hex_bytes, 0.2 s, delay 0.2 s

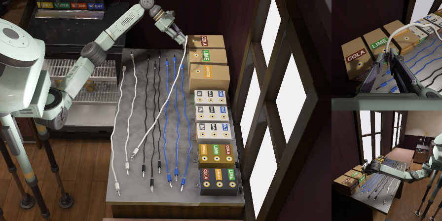R 113 1239 1609, 72 59 -35, -50 10 -86, 14. Base. Camera 1433, 2 74 67, 100 -3 0

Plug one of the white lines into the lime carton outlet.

8597E79208318777C5FEF800800800
